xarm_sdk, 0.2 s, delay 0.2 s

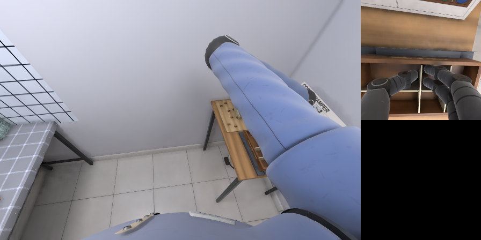R 556 -544 57, -7 0 -100, -99 -10 7, 11, tips 0 -18 176, 15 16 178, -15 16 178. Base. Camera 133 -7 875, 61 -1 -79, -2 -100 0
arm.set_servo_cartesian([555.9, -544.0, 56.6, 175.9, 0.2, -84.1])
arm.set_gripper_position(63)
arm.move_thumb(0.0, -17.8, 175.8)
arm.move_index(15.2, 16.2, 178.0)
arm.move_middle(-15.2, 15.7, 177.8)
base.move(0.0, 0.0, 0.0)

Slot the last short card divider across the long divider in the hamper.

arm.set_servo_cartesian([559.0, -543.0, 75.1, 175.9, 0.2, -84.6])
arm.set_gripper_position(68)
arm.move_thumb(0.0, -18.3, 176.8)
arm.move_index(15.2, 17.3, 178.0)
arm.move_middle(-15.2, 16.6, 177.8)
base.move(0.0, 0.1, 0.0)
